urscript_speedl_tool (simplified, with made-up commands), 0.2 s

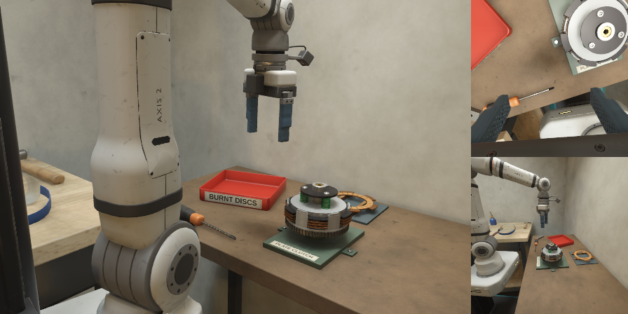R 67 162 798, 0 100 0, 56 0 -83, 92. Camera 384, 0 26 96, 100 -2 0

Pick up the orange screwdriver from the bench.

speedl(in_tool([-0.086, -0.108, 0.067, -0.03, 0.02, 0.92]), a=5)
rq_move(129)
